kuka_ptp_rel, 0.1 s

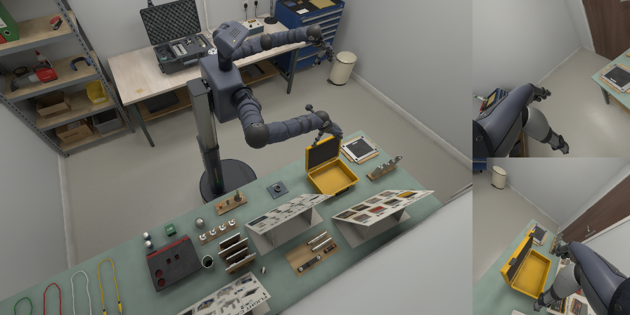R joints 41 124 -46 122 107 -41 8, 377 -481 1224, 0 0 -100, 100 0 0, 96, tips 15 -12 123, 21 106 124, 4 106 125, -13 107 122, -28 104 102. L joints 95 -2 -61 66 48 -100 56, 626 -66 1324, 0 0 -100, -100 0 0, 96, tips 15 12 123, 21 -106 124, 4 -106 125, -13 -107 122, -28 -104 102. Torso joints 839. Base. Camera -318 -991 2153, 22 53 -82, 91 -41 -3

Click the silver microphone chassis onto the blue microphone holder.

R: PTP_REL {A1 -0.28, A2 -0.18, A3 0.30, A4 -0.07, A5 -0.19, A6 -0.07, A7 0.27}
L: PTP_REL {A1 -0.03, A2 0.00, A3 0.00, A4 -0.25, A5 0.00, A6 0.17, A7 -0.17}
SET_base({forward -0.1, left 0.0, turn_left -1.65})
